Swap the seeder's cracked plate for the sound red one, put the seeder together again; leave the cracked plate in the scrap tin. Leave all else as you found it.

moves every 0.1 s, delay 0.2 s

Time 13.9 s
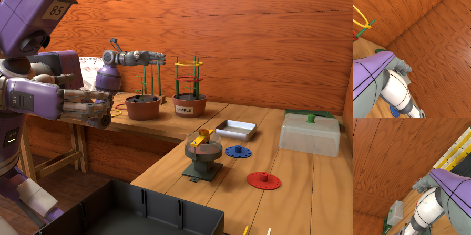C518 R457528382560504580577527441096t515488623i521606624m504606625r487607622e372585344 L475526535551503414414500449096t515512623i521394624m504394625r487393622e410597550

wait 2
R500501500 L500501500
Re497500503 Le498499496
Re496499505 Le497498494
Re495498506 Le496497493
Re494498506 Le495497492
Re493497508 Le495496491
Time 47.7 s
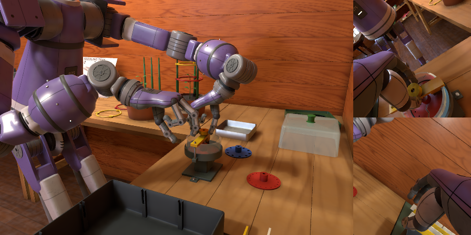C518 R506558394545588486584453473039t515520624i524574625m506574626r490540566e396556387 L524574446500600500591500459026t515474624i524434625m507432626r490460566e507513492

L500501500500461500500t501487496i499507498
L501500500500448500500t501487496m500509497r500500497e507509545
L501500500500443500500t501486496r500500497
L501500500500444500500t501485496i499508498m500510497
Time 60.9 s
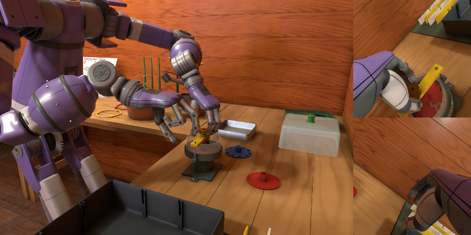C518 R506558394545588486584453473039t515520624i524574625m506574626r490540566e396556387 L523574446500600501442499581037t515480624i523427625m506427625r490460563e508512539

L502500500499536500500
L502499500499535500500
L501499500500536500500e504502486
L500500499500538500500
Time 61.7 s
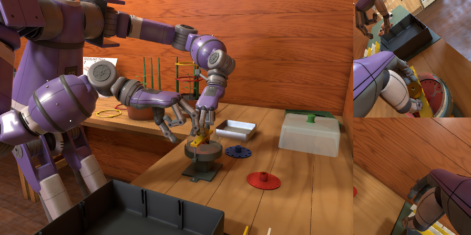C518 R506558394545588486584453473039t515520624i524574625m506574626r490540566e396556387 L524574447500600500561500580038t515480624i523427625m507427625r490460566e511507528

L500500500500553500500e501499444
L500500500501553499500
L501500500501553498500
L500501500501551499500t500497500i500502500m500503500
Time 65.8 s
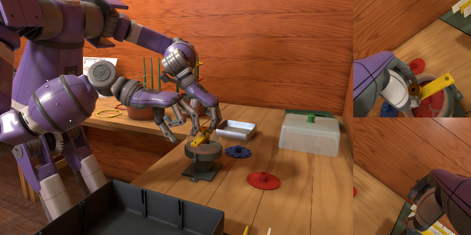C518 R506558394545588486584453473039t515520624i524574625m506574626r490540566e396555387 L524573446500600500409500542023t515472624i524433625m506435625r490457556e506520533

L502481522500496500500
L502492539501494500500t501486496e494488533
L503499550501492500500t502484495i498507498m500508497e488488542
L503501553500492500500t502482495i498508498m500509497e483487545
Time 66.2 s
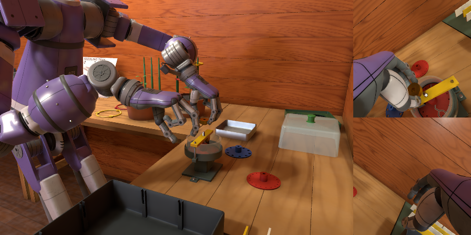C518 R506558393545588486584453473039t515520624i524574625m506574626r490540566e396555387 L524566452500600500408500539023t515473624i524434625m506435625r490457556e506515541

L503503554500492500500t502481494i499509497m500509496e479486546
L503504553500492500500e477485543
L503504552500491500500e475483540
R501500503500500501500 L503507552500491500500
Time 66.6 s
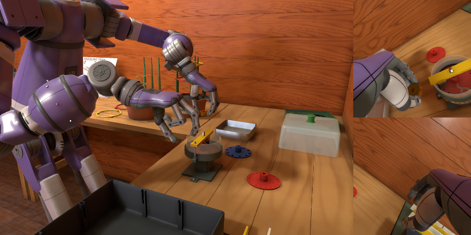C518 R506558394545588486584453473039t515520624i524574625m506574626r490540566e396556387 L526566475500600500404500528023t515472624i524434625m506435625r490457556e497510560

R506502516501501504500 L503519546501490501500
R511505531503502508500 L503531538501488501500
R516506542504504511500 L502542524500488500500
R518507550505504513500 L501549512500488500500
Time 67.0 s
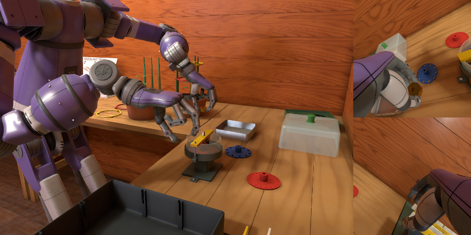C518 R507559398541590486585456471039t515520624i524574625m506574626r490540566e403557391 L527572496500600500401500513023t515472624i524434625m506435625r490457556e488505572

R519507554505504514500e551497531 L500551503500489500500t501483495i498508498
R519507554505504513500e551486519 L500547500501490500500t501481495i498509498
R519508552505504513500e549482520 L499538499501493500500
R518509549505504513500e542485531 L499528499500496499500
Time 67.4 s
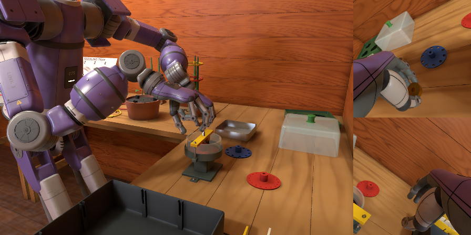C518 R513562417526596491589473464039t515520624i524574625m506574626r490540566e419558402 L528590500499600500400499498023t515472624i524434625m506435625r490457556e489512569

R516512547505504513500e536486535 L500522500500498499500t502481494
R514516541505504512500e529484525 L500517501t501486496i499507498m500507497
R510520527503502507500e518488510 L500510500t500495499i500502499m500503499
R506523515e507494500 Lt500501500i500499500m500499500
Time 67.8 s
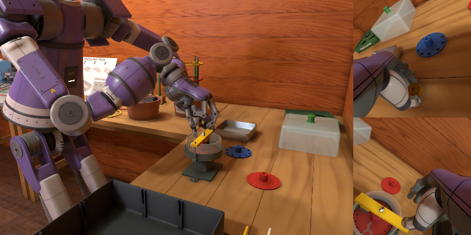C518 R521566438506600497590493457039t515520624i524574625m506574626r490540566e437551413 L528604500500600500400500491023t515472624i524434625m506435625r490457556e490520564

R502525507e501498493 Lt500501500m500499500
R501524503e499498491 Lt500502500i500498500m500498500
R500515500e499499494 Lt500502500i500498500m500498500
R500505499 Lt500506500i500494500m500494500r500501502
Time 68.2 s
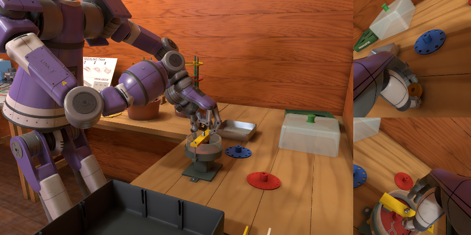C518 R523575446500600499590500456039t515520624i524574625m506574626r490540566e442548415 L528606500500600500400500491026t514474624i524432625m506433625r490457556e490521563

Lt501505500i500496500m500495500r500501505
Lr500501505
Rt500504500i500497500m500497500 Li500499500m500498500r500501506
R500500500500501501500i499499500m500498500 Lt500502500i500498500m500498500r500501505
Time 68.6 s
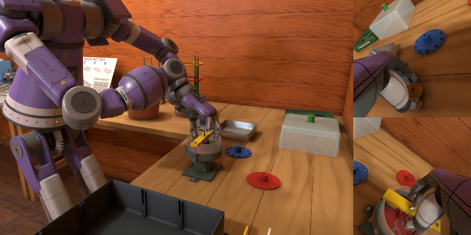C518 R523579446500600500590500456039t515520624i524574625m506574626r490540566e442547413 L528606500500600500400500491036t514478624i524427625m506428625r490458558e490521563

R501500500t501509499i499496500m500496499r500500498 Lr500501504
Rt500504500i500496500m500496500r500500499
Rt500504500i500495500m500495500 Lr500500501
Rt500502500i500495500m500496500r500500501 Lr500500501
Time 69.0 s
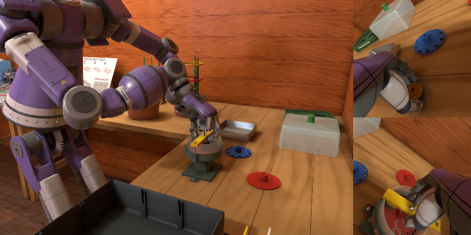C518 R524579446499600500589500455032t515524624i523572625m506571625r490540566e442547413 L528606500500600500400500491040t515481624i524426625m507425625r490460565e490521563

Rt500503500i500495500m500495500
Rt500504500i500495500m500495500
Ri500495500m500495500
Rt500499500i500499500m500499500
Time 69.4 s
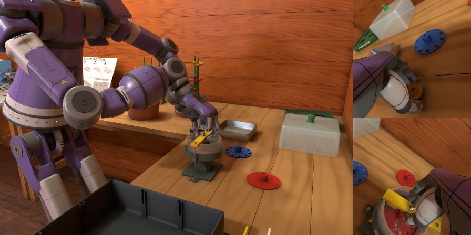C518 R524579446499600500589500455023t515528624i524566625m506566625r490540566e442547413 L528606500500600500400500491041t515481624i524425625m507425625r490460566e490521563

Rt501507498i499497499m500497498r500500499
Rt501516495i499494498m500494497r500500497
Rt502521493i499491497m500491496
Rt502519494r500500497
Ri499490497m500491497r500500497
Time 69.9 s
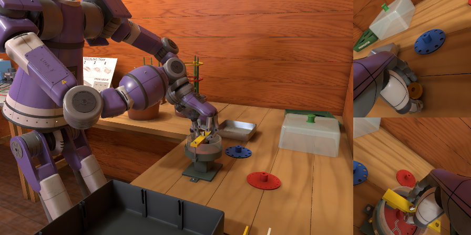C518 R524579446499600500589500455018t515530624i523563625m506563625r490541565e442547413 L528606500500600500400500491041t515481624i524425625m507425625r490460566e490521563

hold
R500498499r500500497 L500497500
R500491499t502519494m499491496r500501497e505494494 L500484500
R500482500e509488490 L500468500
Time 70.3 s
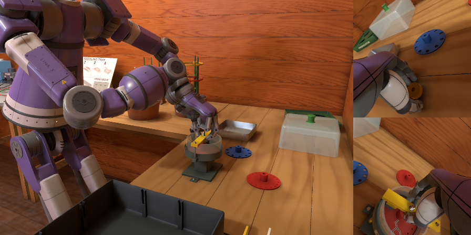C518 R524579446499600500589500455017t515531624i524562625m507563625r490541561e442547413 L528606500500600500400500491041t515481624i524425625m507425625r490460566e490521563

R500477500r500501497e510488492 L500459500
R500474500e508490496 L500456500
R499467498e509489497 L500455500
R498460494r500501499e509487494 L501454498
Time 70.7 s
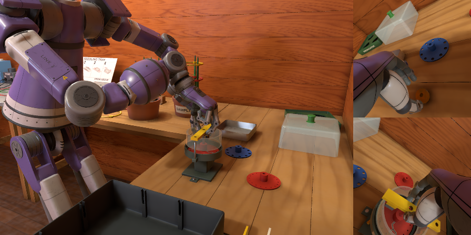C518 R524572446500600500589500455017t515531624i524562625m506562625r490542557e446543410 L528593500500600500400500491041t515481624i524425625m507425625r490460566e490513567

R491472478500500500500e499493482 L500457492499500500500
R485486461e488496464 L499460483498499500500
R480497452e481491449 L497469468493497499500
R481500452e477488449 L496481456488496498500e517508479
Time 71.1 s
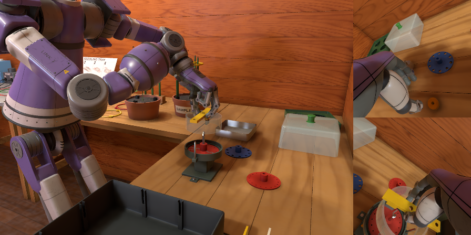C518 R522559442500600500589500455017t515531624i524562625m506562625r490543556e447539407 L528576499500600500400500491041t515481624i524425625m507425625r490460566e490508569

R481502451e472493457 L497491450486496498500
R480502451e468498463 L497498447486496498500
R481502454e468498469 L496501447486495497500
R482501458e469497473 L495501447486495497500
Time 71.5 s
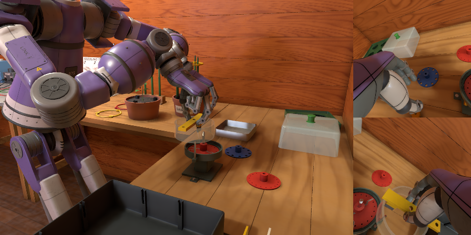C518 R513559422500600500589500455017t515531624i524562625m506562625r490543556e437536387 L526566482503599485401501486041t515481624i524425625m507425625r490460566e496511561

R486501465e474496479 L496506450486495497500
R490502475 L496513456487496498500
R495500487 L497520467491498498500
R498500496 L498525478495499499500
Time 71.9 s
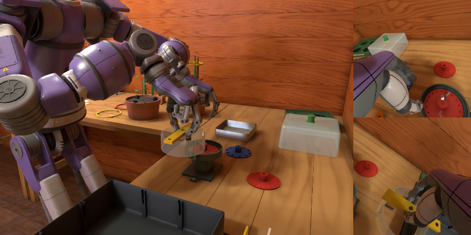C518 R505560402500600500589500455017t515531624i524562625m506562625r490543556e422535374 L524568456509593463403500478041t515481624i524425625m507425625r490460566e502524542

L499529488
L500530494
L500529498e495510497
L499526500e496507498
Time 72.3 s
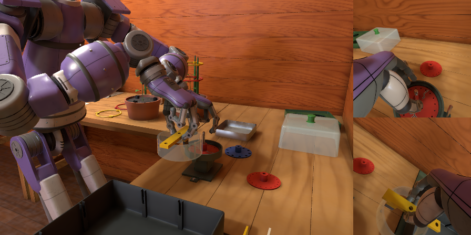C518 R504560400500600500589500455017t515531624i524562625m506562625r490543556e421535373 L524579447510590458403499476041t515481624i524425625m507425625r490460566e499531537

L500516501
R500499500 L500506501
hold
hold
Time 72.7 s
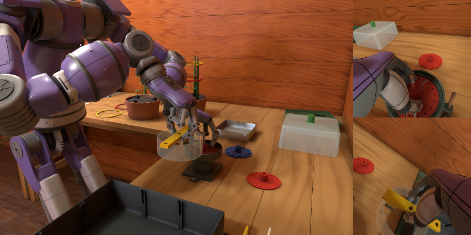C518 R504560400500600500589500455017t515531624i524562625m506562625r490543556e421535373 L523587447510590458403500476041t515481624i524425625m507425625r490460566e498533536

Lt500495500i500504500m500504500
L500501501
Lt500495500i500504500m500504500
Lt500496500i500504500m500504500
Lt500496500i500504500m500504500
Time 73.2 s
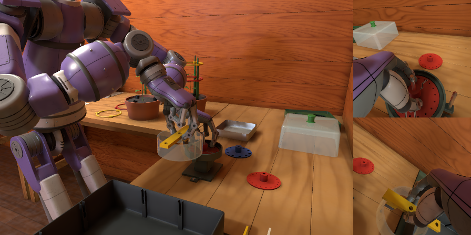C518 R504560400500600500589500455017t515531624i524562625m506562625r490543556e421535373 L524587447510590457403500476032t515477624i524429625m507429625r490460566e498533536

Lt500496500i500504500m500504500
Lt500496500i500504500m499505500
Lt500501500i500504500m499505500
Lt500501500i500504500m499505500
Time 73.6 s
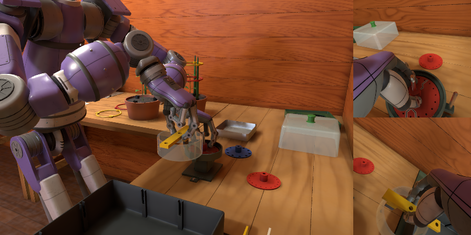C518 R504560400500600500589500455017t515531624i524562625m506562625r490543556e421535373 L524587447510590457403500476026t515473625i524433625m507431625r490460566e498533536

Li500504500m500506499
Li500504500m500506499
Li500505500m500507499
Li500505500
Li499500500m500505500
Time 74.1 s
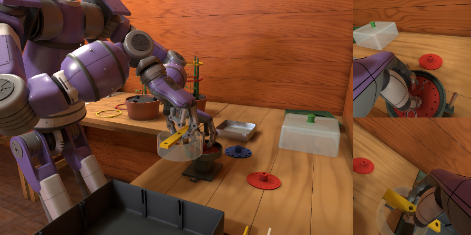C518 R504560400500600500589500455017t515531624i524562625m506562625r490543556e421535373 L524587447510590457403500476022t515474625i524439625m507436625r490460566e498533536

Lm500504501
Lm500505500
Lt501491499i499506499m499502499r500500499
Lt501484496i499510497m499505497r500500497
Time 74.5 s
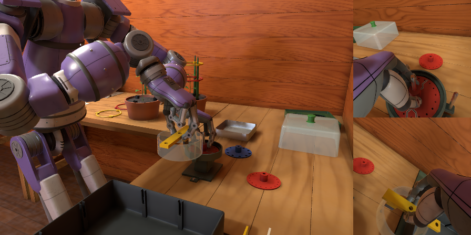C518 R504560400500600500589500455017t515531624i524562625m506562625r490543556e421535373 L524587447510590458403500476019t515474625i523439626m507440626r490460566e498533536

Lt502478493i499513496m499508495
L499499499t502480494r500500497
L499486499t502480494i498513496m499510496r500500497
L500471499
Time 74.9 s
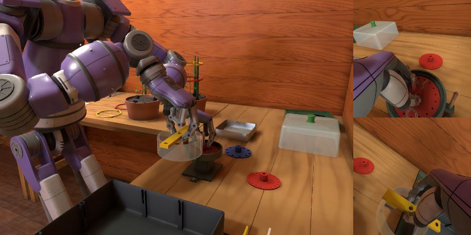C518 R504560400500600500589500455017t515531624i524562625m506562625r490543556e421535373 L524587447510590458403500476015t515471624i524440626m506440625r490460563e498533536

L500463500t503481494r500500497
L499463500t504484495i497512496m500508496r500499497e509485501
L501463502t504487496i497511496m500507497e509483502
L503466507500499500500t504486496r500499497e507484505
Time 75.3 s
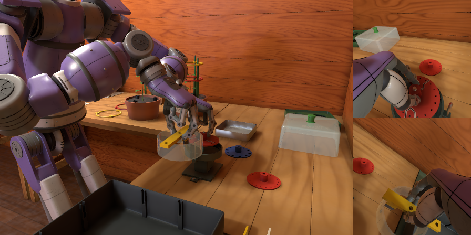C518 R504560400500600500589500455017t515531624i524562625m506562625r490543556e421535373 L524574447510590457403500476015t514470624i525441626m506441625r490459559e501529537

L510478521500492500500m500506498r500499498e501488513
L518493536500485500500t502485496m500505498e496492520
L523503545500482500500t502483495r500499499e492493525
L524509549500481500500t502481494i497512495m500506497e490494527
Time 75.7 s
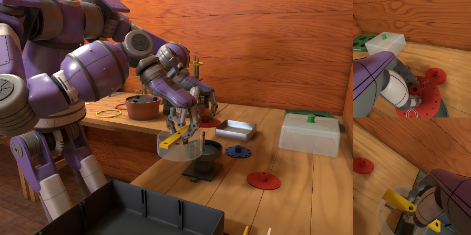C518 R504559400500600500589500455017t515531624i524562625m506562625r490543556e421534373 L528564456515590459406500466015t515472624i524441626m506442625r490458557e502523542

L524509548500482499500t503479493i497513495m500507496e490493525
L524511549500482500500e490492523
L525509549500481500500e491491521
L524510549501481500500m499508497e492492518
